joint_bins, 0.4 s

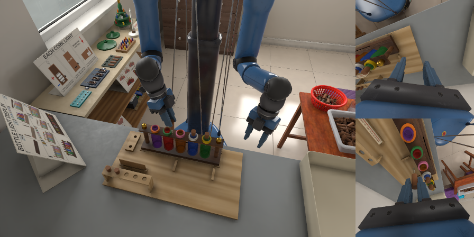R joints -20 2 120 17 -110 -48, 421 -29 244, 9 32 -94, -97 26 0, 18. L joints 19 -7 123 9 -107 -44, 397 289 198, 18 -9 -98, 48 88 0, 46. Torso joints 774. Base. Camera 936 157 855, -65 -20 -74, -26 96 -3

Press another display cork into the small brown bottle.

110 121 137 124 131 144 0 128 128 128 128 128 128 124 128 128 128 128
